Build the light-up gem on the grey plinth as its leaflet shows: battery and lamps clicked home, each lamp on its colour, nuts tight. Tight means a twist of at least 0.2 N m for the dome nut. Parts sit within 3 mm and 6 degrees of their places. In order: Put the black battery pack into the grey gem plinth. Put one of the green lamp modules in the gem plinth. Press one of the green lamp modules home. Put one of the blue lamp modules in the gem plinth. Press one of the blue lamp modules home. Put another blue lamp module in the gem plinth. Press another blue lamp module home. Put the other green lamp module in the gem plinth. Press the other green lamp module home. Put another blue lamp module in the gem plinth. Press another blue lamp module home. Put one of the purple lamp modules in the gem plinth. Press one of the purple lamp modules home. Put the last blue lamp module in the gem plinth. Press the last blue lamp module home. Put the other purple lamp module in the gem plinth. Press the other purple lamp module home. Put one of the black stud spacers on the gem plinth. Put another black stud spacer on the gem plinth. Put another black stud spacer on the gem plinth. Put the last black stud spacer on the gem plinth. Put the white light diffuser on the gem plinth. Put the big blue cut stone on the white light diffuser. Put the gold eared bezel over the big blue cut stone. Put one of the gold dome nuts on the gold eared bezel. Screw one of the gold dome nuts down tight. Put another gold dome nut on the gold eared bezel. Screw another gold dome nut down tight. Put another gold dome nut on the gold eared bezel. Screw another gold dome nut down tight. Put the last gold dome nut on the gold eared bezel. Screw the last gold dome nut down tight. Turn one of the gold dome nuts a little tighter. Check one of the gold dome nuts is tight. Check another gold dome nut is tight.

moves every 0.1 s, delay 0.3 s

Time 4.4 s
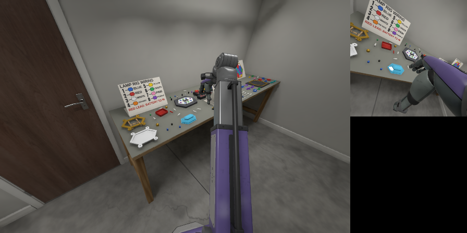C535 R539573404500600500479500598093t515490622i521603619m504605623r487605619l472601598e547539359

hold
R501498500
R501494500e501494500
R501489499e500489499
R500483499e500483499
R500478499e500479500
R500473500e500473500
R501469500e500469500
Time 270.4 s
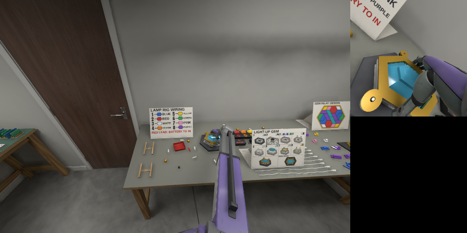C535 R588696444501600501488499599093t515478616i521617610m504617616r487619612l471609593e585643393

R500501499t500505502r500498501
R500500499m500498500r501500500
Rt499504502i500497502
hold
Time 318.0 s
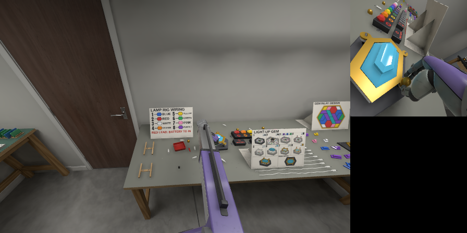C535 R577692425499600500596500471022t516528622i524565623m507566622r492528565l483531557e547639402

R500498498501442500500i500501500m500501500r499501505l500501509
R500498498501442500500i500502500r499500505l500500506
R501498499501442500500r499502506l499501506
R502499499501442500500r500502505l499501504
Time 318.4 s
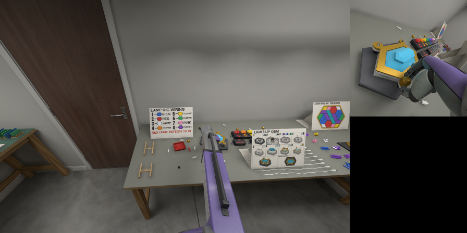C535 R577692425500600499584501554027t515526622i524567623m507568622r492528567l483531558e552638382

R502499500502442501500r500502505l500502504
R502498500501442501500r500501503l500501505
R501498500501442501500m500501501
R501498500501442501500l500500502
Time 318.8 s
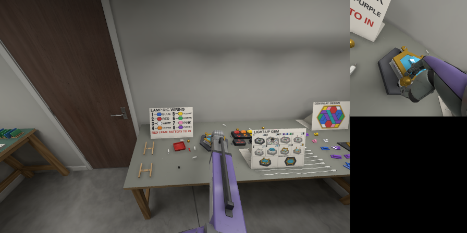C535 R577692424501600498532502595028t515526622i524569623m507569622r491529574l482531565e567638373

R501499500501441501500l500500501
R501499501500441501500
R500499501499441501500
R500498500499445501500
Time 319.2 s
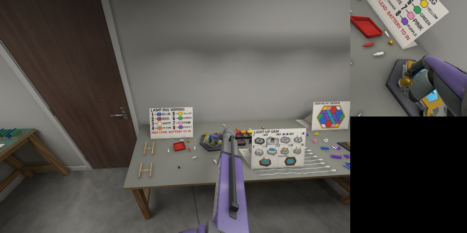C535 R577692424502600500450501587028t515526622i524569623m507570623r491531578l482532570e584638379

R500498500499463501500
R500499500499483501500
R500499499
hold
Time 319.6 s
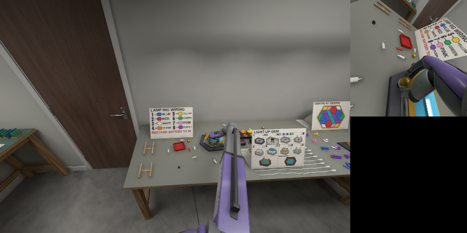C535 R577691424501600501404501528029t515526622i524569623m507570623r491531578l482532570e594638397

R500499499
Rt500502501i500499501m500496500
R500499499500501500500t500506501i500495501m500494500
R500499499t500504500
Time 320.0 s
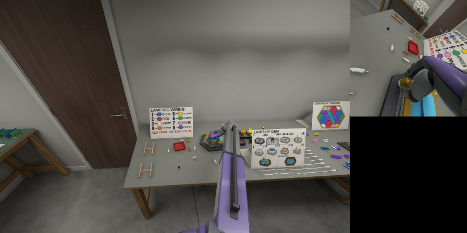C535 R577691425500600500401500514029t515526622i524569623m507570623r491531578l482532570e595639401

Rt500505500i500493499m500494500
R500499499500501500500t500501499i500497499m500498499
R500499499500503500500t500507498i499496499m499496498r500500498l501500500
R500499499500515500500t501513496i499494499m499493497r500499496l501499497
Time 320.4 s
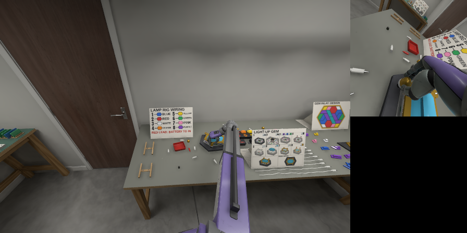C535 R577691425500600500401500515021t515530622i524565623m507566624r491531578l482532570e595639401

R500499500500535500500t501516495i499492499m499491497l502499496
R500499499501550500500t501510497i499495499m500493498r500499496
R500499499501556500500t501511496i499495499r500499496l502500496
R500499499501558500500t501513496i499495499m500493497r500499496l501499496
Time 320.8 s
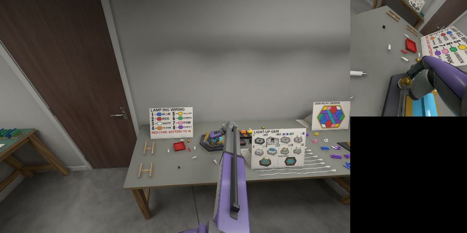C535 R577691424500600499404501527018t515531622i524563623m506565623r492531576l482532568e595639399

R501499499501558499500t501514495i499494498m499491496r500499496l501499496
R501499499501558499500t501515495i499493499r500499496l500499496
R501499499501557499500r500499496
R500499499501558499500t501513495i498492498r500499496l500500497
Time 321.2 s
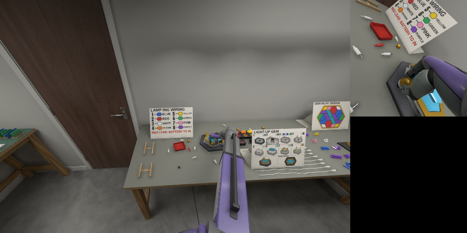C535 R577691425500600499447501585017t515531622i524562623m507565623r492529572l484531563e587638382

R500499499501557499500r500499496
R500499499500558499500
R500499500500557499500r500500497l501501499
R501499500500558498500
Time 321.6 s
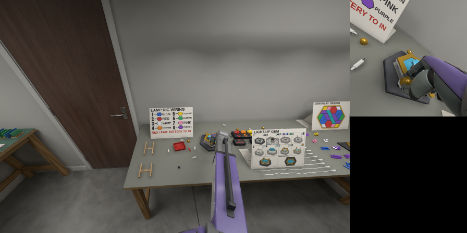C535 R577692424499600499511501599017t516532622i525563623m506565623r492528569l483530559e571638373

R501499499499558498500
R501498499499558499500
R501498499499558499500r500501498
R501499499499558499500
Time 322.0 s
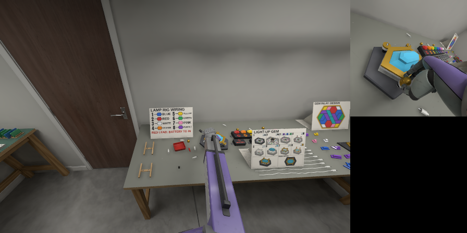C535 R577692425499600501583500556017t516532622i524563623m505564623r492528566l484531557e555638379

R501499499499558500500
R501498498500558500500
R501498498499557500500t499514495m501493497r499500498
R501498498499546500500
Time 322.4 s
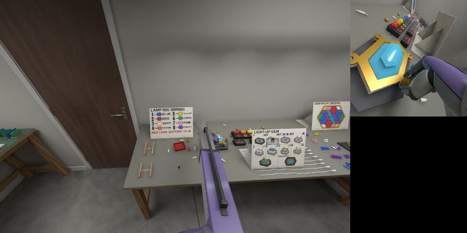C535 R577692425500600501598500483017t516531622i524563623m506564622r492529565l484531557e547639398

R500498499499526501500
R500498498
hold
hold
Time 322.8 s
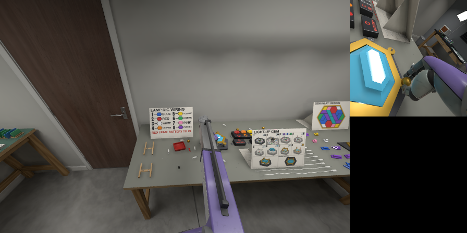C535 R577691424501600500566500425017t514530622i524562623m507564622r492529565l483531557e552639416

R500499498500497500500t501508498i499497499m500497499r500500499l500500501
R500499498500491500500t500501500i500499500m499500500r501500500l501500500
R500499498500474500500t500499500i500501500m500501500r500500499l501500500
R500499498500456500500i500501500m500501500r499500500l501500500
R499499499500444500500t499500500i500501500m501501500r499500500l499500500
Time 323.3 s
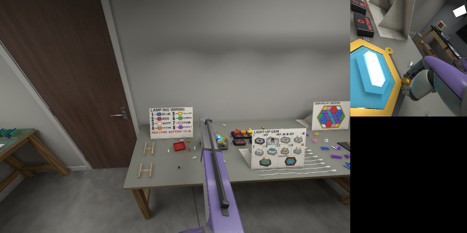C535 R577692424501600500564500423018t514530622i524562623m507564622r492529565l483531557e553639418

R499499499500441500500t499500499i500502500m500502500l500500501
R500499499500441500500t500498499i500504500m500503500
R500499499501441500500m500503500l501500500
R500499499501441500500t500498500l500500501
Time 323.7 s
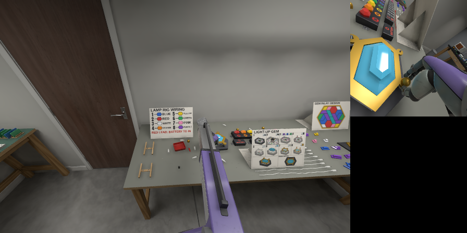C535 R577691424500600500588500452022t514527622i524563623m507565622r492529565l484531556e548639407

R500499499501441500500t501499500i500502500r500501506l500500502
R500498499502441500500m500501500l500500508
R500498499502441500500l500500506
R500498499502441500500r500501506l499501507
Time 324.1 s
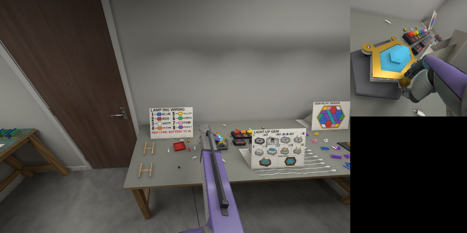C535 R577692425500600499593501536027t514526621i524568623m507568623r492529566l483531557e550638387

R501498499502442500500r500501503l500500502
R502498500502442500500t500500501m499501501r500501503l500501502
R502498500502442501500m499501501r500501502l500501504
R501498500501441501500
